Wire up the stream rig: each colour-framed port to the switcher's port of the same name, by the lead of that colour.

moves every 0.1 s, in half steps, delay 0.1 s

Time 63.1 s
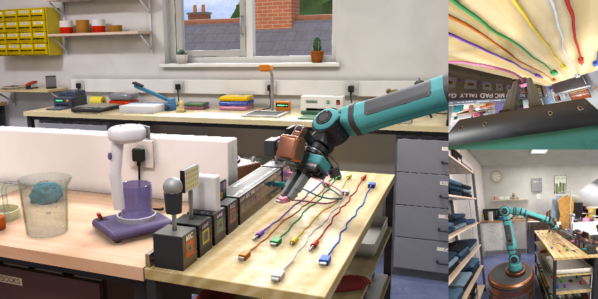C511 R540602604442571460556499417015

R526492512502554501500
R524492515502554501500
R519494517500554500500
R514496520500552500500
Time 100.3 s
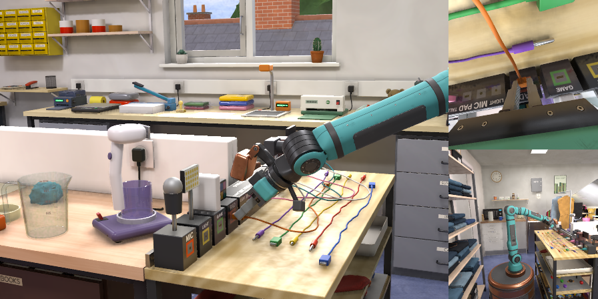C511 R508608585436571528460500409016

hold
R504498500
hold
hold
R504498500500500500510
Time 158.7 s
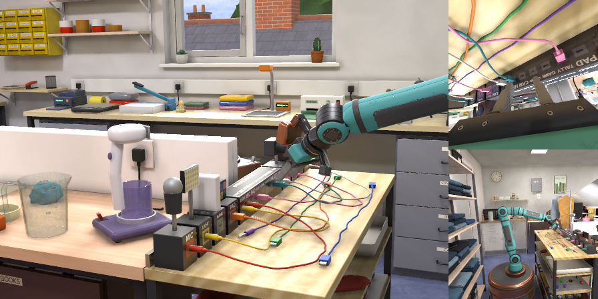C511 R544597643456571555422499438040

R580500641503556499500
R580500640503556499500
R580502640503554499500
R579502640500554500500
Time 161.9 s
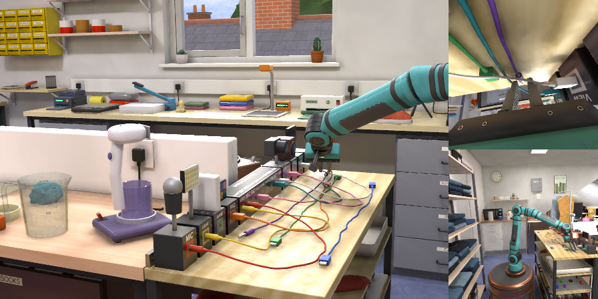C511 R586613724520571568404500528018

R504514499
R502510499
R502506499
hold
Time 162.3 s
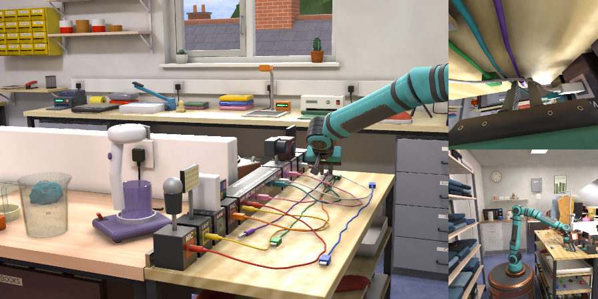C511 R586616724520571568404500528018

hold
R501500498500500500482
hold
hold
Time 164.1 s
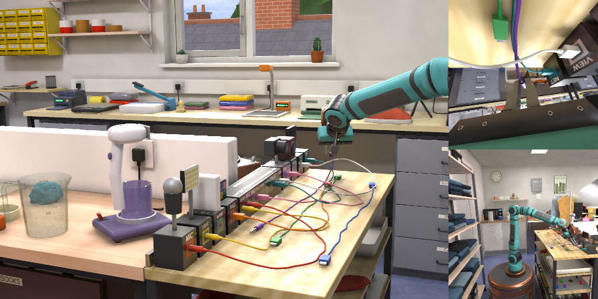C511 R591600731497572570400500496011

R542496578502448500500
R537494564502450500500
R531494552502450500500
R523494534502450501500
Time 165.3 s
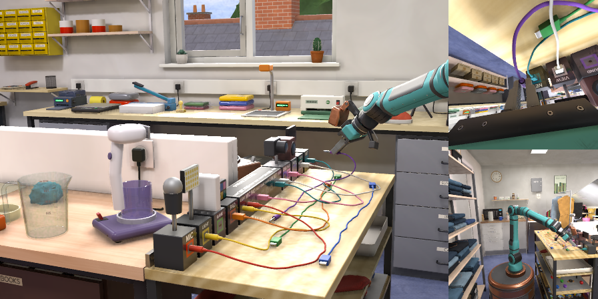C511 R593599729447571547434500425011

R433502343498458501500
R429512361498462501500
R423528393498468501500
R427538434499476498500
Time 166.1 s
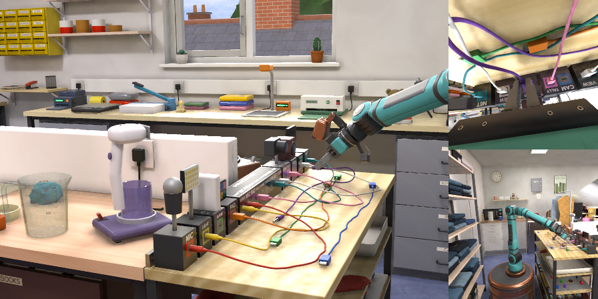C511 R573606701436571529459500409011

hold
hold
hold
R501498497
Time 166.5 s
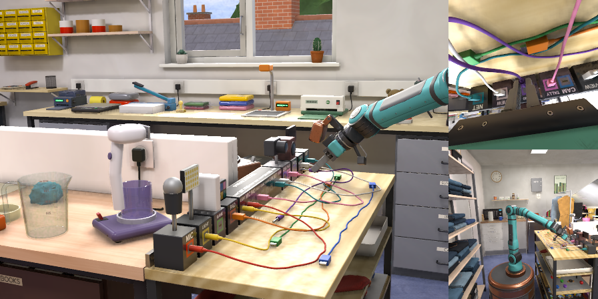C511 R572608701436571528460500408011

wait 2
R486498504
R475498509
R470500511
R475500509
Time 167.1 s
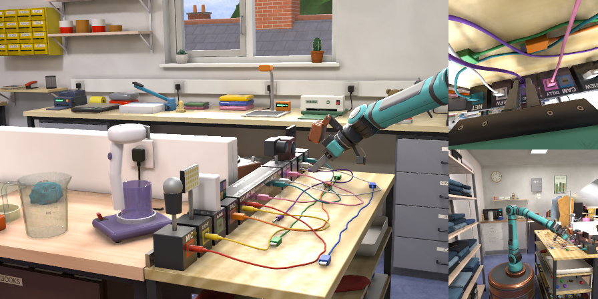C511 R570608702436571529460500409011

R483498505
R486498504
hold
hold
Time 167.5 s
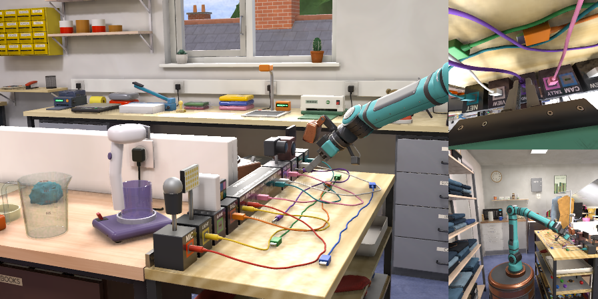C511 R567608703436571528460500408011

hold
hold
R493496503
R485496506
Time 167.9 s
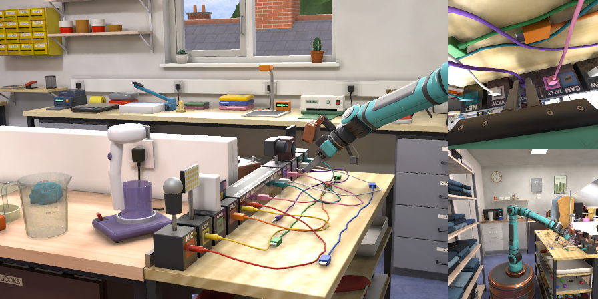C511 R566608703435571528460500408011

R478498510501500502500
R475498509
R474498509502500504500
R472498510
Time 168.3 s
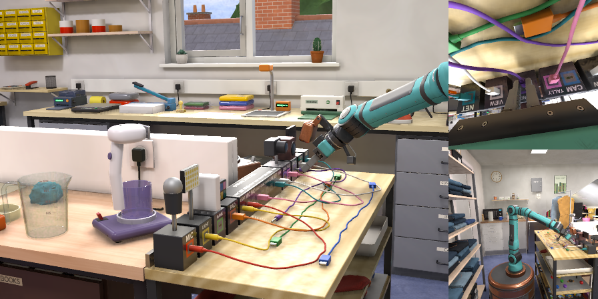C511 R564608704435571528460500408011

R472498510
R471498513
R476498510
hold
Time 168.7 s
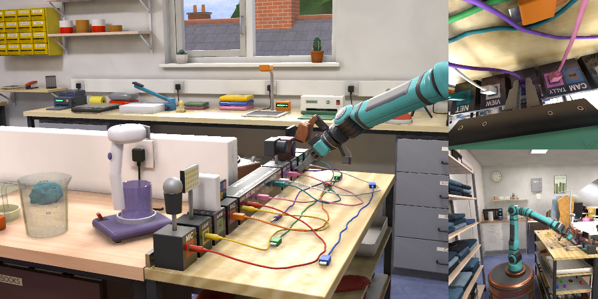C511 R560608706435570528460500408011

R494498502501500502500
R504498498
R506498498500500500500
hold
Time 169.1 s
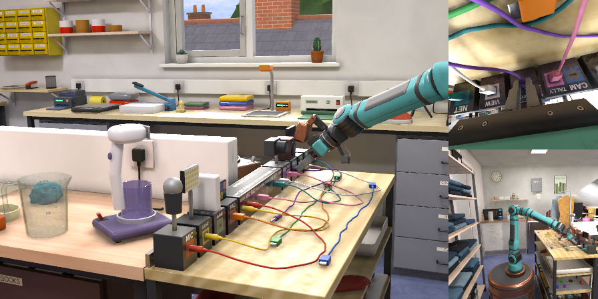C511 R560608706435571528460499408011

hold
hold
hold
R503498497502500499510
R503498497502500499508
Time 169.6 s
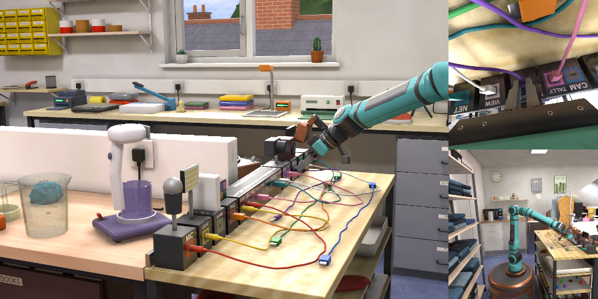C511 R560608706435571528460499408011

hold
hold
hold
hold
hold
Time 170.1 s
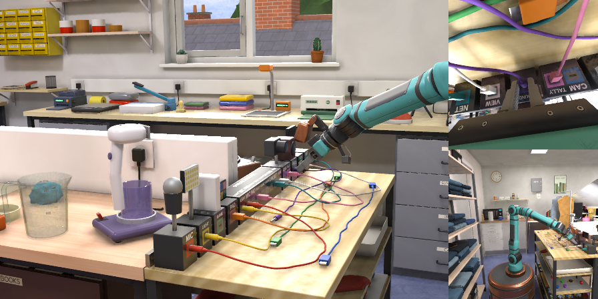C511 R560608706435571528460500408019

hold
R499496498
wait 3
R508476494
R516454487500496500500
R516436462500486500500
R513434434500474500521
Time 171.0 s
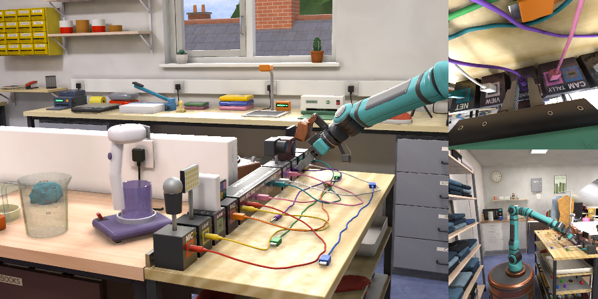C511 R561606705435571528461500408019

R499450408500462500500
R486466388500454500500
R477484379498448501500
R473492375498446500500
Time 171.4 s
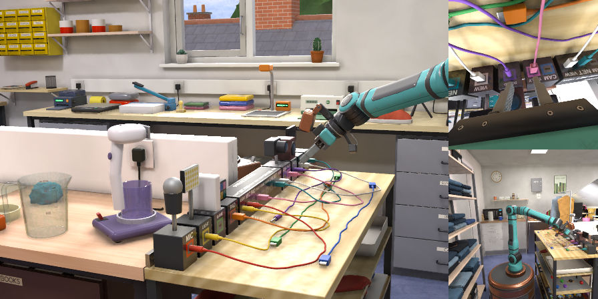C511 R562597694432571518476501403040

R473498373498444500500
R470498372498444500500
R469498373500444500500
R466498373500444502500
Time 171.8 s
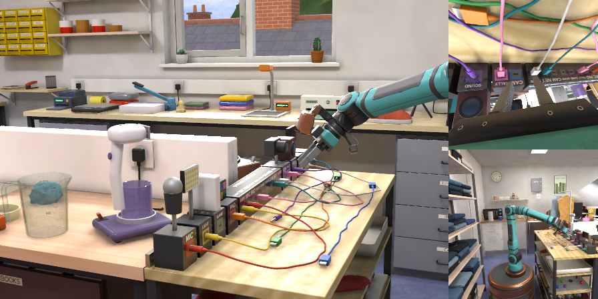C511 R557597675430571498503500400040

R465498374500444502500
R464500374498444502500
R461500377498444500500
R461500377498444499500
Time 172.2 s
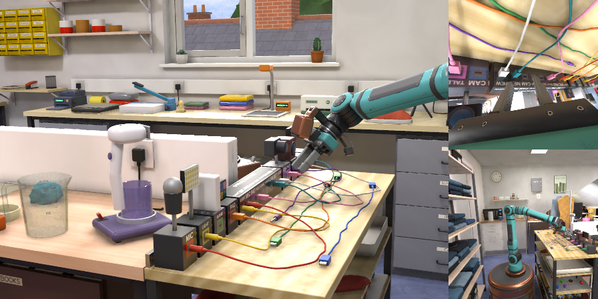C511 R552597657433571478532501405040

R460500377498444499500
R459500376498444499500
R458502375497444501500
R458504375499446502500
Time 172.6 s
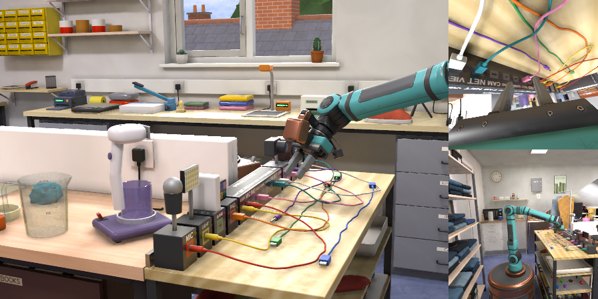C511 R546597638443571460557500418040

R459512379499450502500
R464520386499456501500
R472526406497466500500
R479526427498476501500
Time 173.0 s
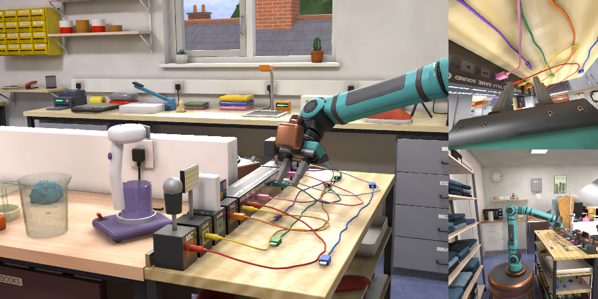C511 R540598620455571446577500436040

R488518454
R494508475500494500500
hold
hold
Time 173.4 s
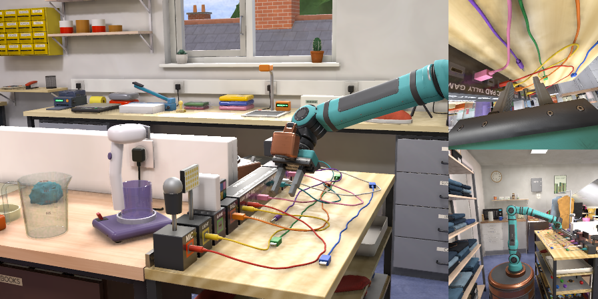C511 R537602611461571441583500445040

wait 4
R503498501
hold
hold
R497514495500494500480
R492532491500488500500
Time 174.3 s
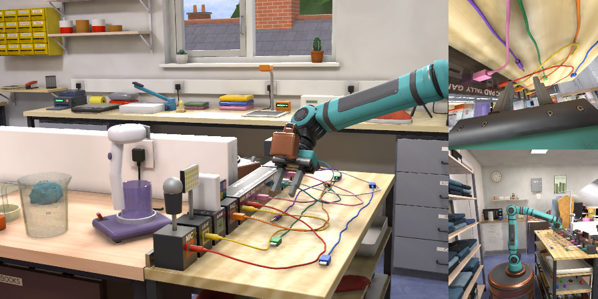C511 R537602611461571441583500445040

R487548487500484500500
R487552487500484500500
R491544489
R496536493
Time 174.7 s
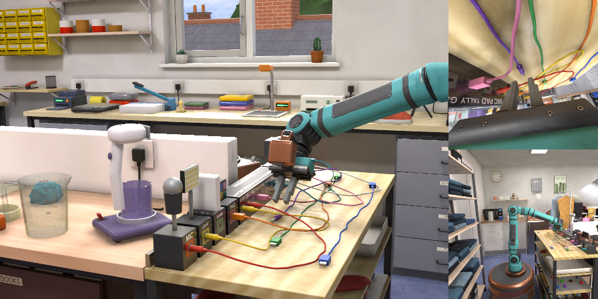C511 R535608609465571439587500450020

R498532492
R497532490
R497526490
R499518494
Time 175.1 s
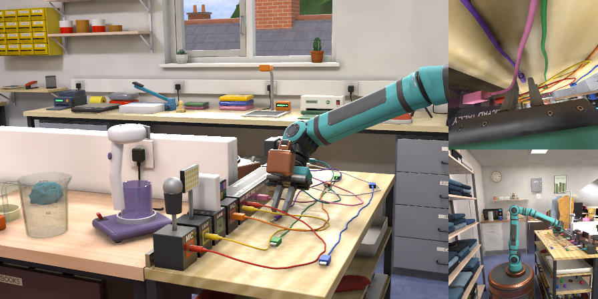C511 R534614608467571438588500452020

hold
hold
hold
R502498499500500500480
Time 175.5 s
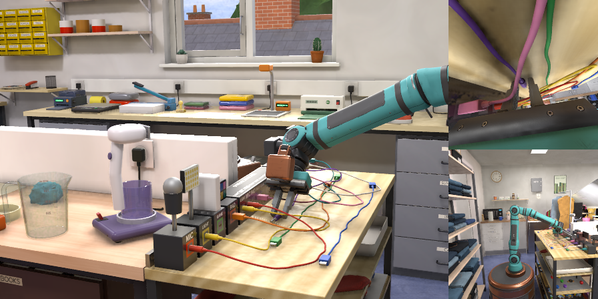C511 R534616607467571438588500452020

hold
hold
hold
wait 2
R514488517500508500500
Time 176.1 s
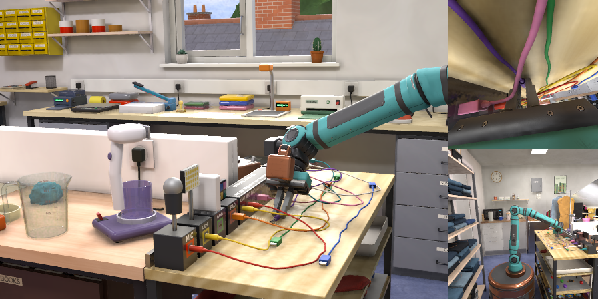C511 R534616607467571438588500452011

R527478533500516500500
R538464541500528500500
R541456534501538502500
R536452520501548502500
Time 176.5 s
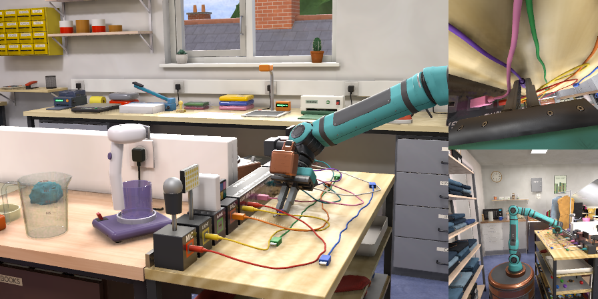C511 R538613612462571441584499445011

R531450505501552502500
R526452494500556500500
R522452488500556500500
R519456488500556500500
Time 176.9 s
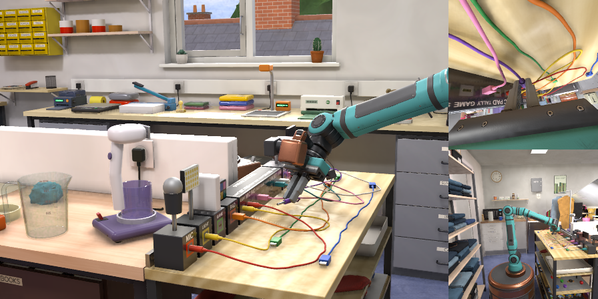C511 R542606613447571453566500425011

R519460495502556501500
R520466507502556501500
R520472517502556501500
R521478526500556500500
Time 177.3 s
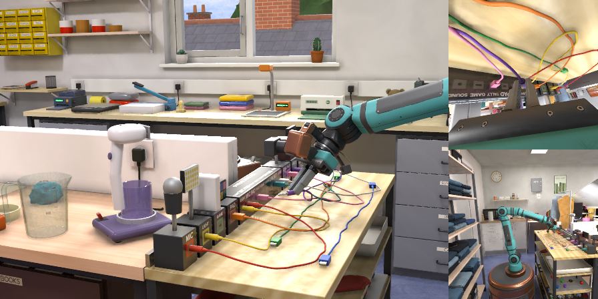C511 R545601613436571471541500409011

R522482537500556500500
R523488545500556500500
R522492553502556500500
R521496558502556500500
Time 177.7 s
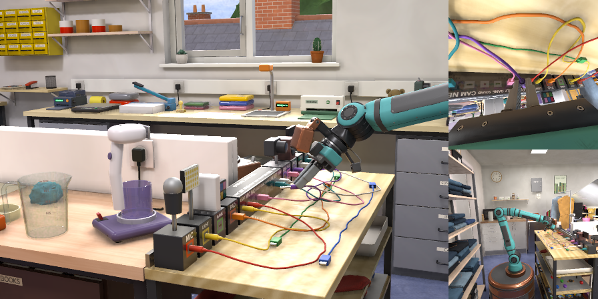C511 R548598618430571490513499401011

R521498560502556500500
R517504562502556500500
R511510563502556500500
R498522561502550502500
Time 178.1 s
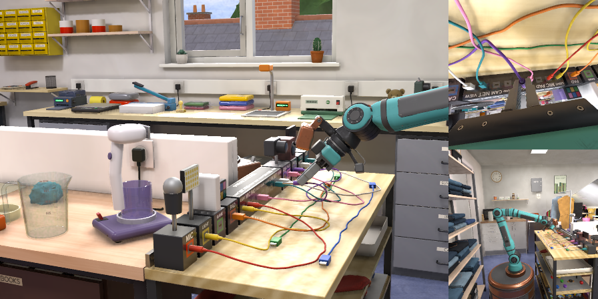C511 R551599627431571511484500401011

R483534557502540502500
R471540545501528502500
R469540534500518500500
R474530521
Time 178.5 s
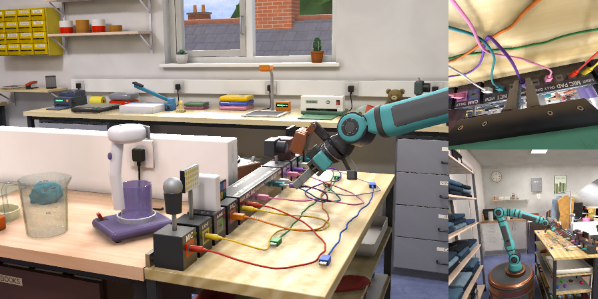C511 R548604636434571526463500407011

R483520511
R491510504
R496504502
hold
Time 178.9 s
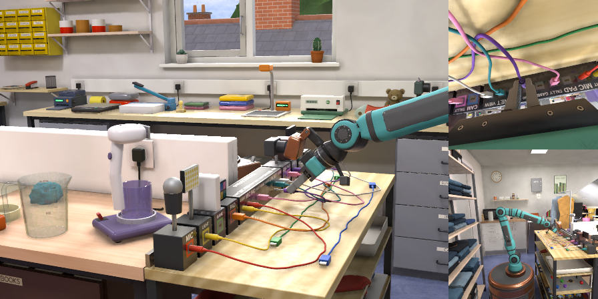C511 R545607638435571528461500408011

hold
hold
R487500506
R476502510
R471502513
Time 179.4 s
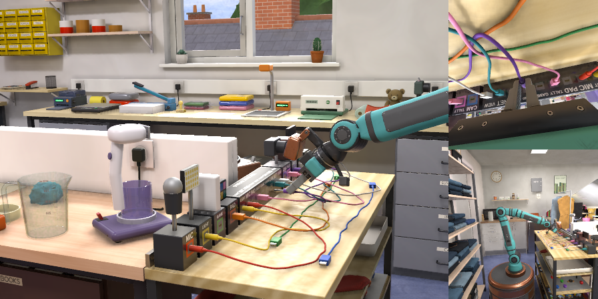C511 R545607638435571528461500408011

R476500510
R485496506
R489496505
R487498506
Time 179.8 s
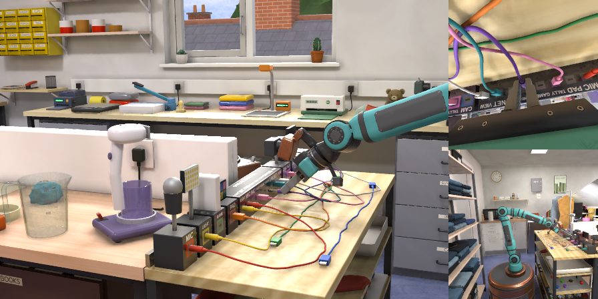C511 R540608640435571528461500408011

R482498508
R478498509
R474498511501502502500
R472498512
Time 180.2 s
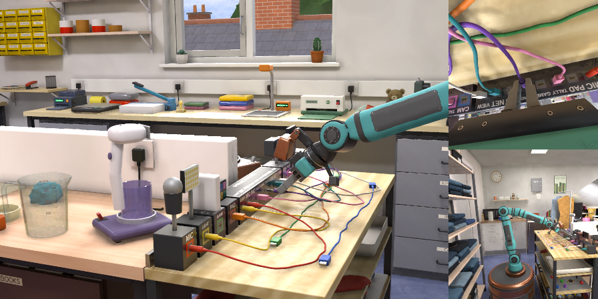C511 R538608641435571528461500408011

R471500513502502504500
R471500513502500504500
R469500514
R472498512
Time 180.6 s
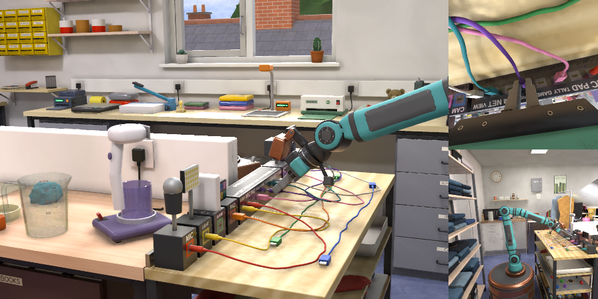C511 R535608643435571528460500408011

hold
R493498503501500502500
R502498499
R504498498503500501500
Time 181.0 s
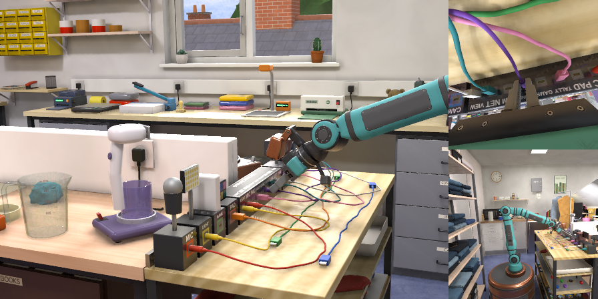C511 R533608643436571528460499408011

hold
hold
hold
hold
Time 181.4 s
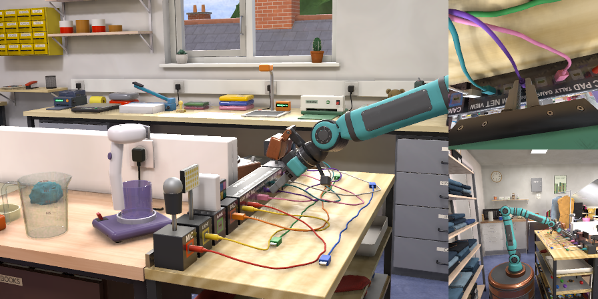C511 R533608643435571528460500408011

R502498499500500500510
R502498499500500500508
hold
hold
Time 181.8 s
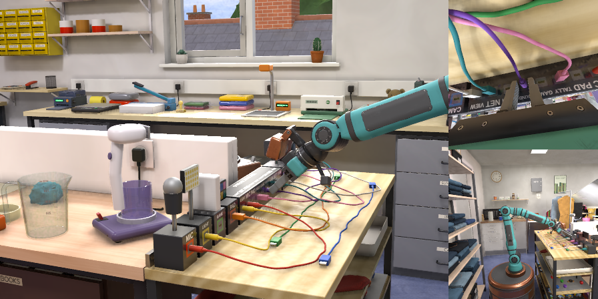C511 R533608643435571528460500408021

hold
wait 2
R511476495500502500500
R519456494500506500500
R532438499500516500500
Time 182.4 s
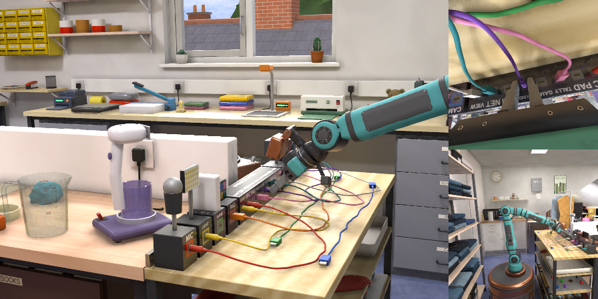C511 R534608643436571528460500408019

R543434509500528500526
R549448524501540502500
R549466535501548502500
R547482542501552502500
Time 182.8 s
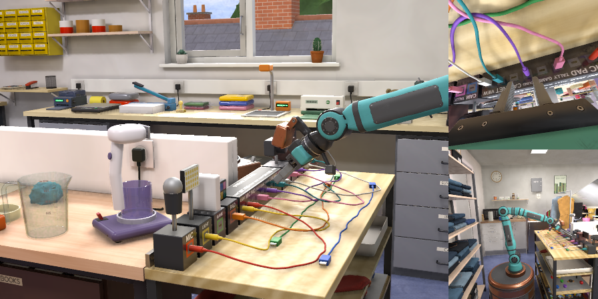C511 R539599644439571535450500413045

R545492547500554500500
R545496546500554500500
R545498548500554500500
R544498546503554500500
